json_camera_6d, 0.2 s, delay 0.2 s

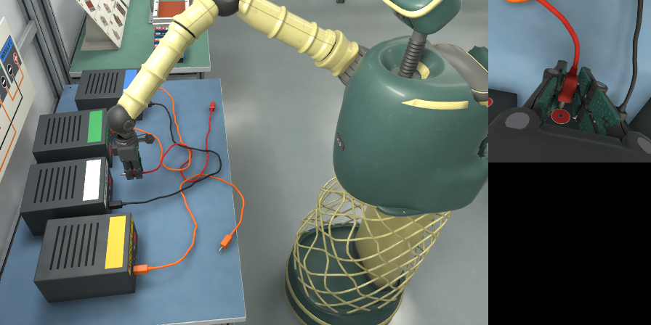R -371 30 1417, -2 69 72, 13 72 -69, 20. Camera 1978, 2 -69 -72
{"arm": {"position": [-0.371, 0.030, 1.417], "rotation": [0.992, -0.081, 0.101, 0.128, 0.716, -0.686], "gripper": 0.020}}

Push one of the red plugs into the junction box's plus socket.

{"arm": {"position": [-0.382, 0.046, 1.427], "rotation": [0.982, -0.111, 0.151, 0.184, 0.705, -0.685], "gripper": 0.000}}
